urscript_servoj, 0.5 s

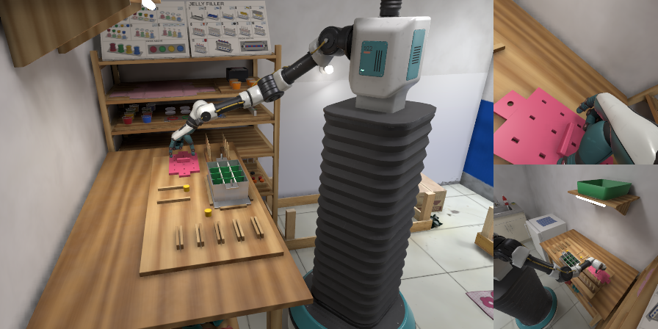R joints 7 53 54 51 -39 7, 372 -711 67, 0 0 -100, 83 -55 0, 57, tips 15 -2 124, 15 96 125, 6 43 74, -10 40 66, -21 39 60. Torso joints 455. Base. Camera 1171 526 630, -64 -66 -39, -71 70 -2
servoj([0.1214, 0.9268, 0.9454, 0.8814, -0.6733, 0.1240])
rq_move(104)
set_thumb([0.015, -0.002, 0.124])
set_index([0.015, 0.096, 0.125])
set_middle([0.006, 0.043, 0.074])
set_ring([-0.010, 0.040, 0.066])
set_little([-0.021, 0.039, 0.060])
set_torso([0.455])
set_base([0.000, 0.000, 0.0000])

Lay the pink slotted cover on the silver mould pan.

servoj([0.1325, 0.9137, 0.9218, 0.8814, -0.6623, 0.1040])
rq_move(131)
set_thumb([0.015, 0.010, 0.124])
set_index([0.015, 0.083, 0.125])
set_middle([0.006, 0.044, 0.073])
set_base([0.000, 0.000, 0.0001])
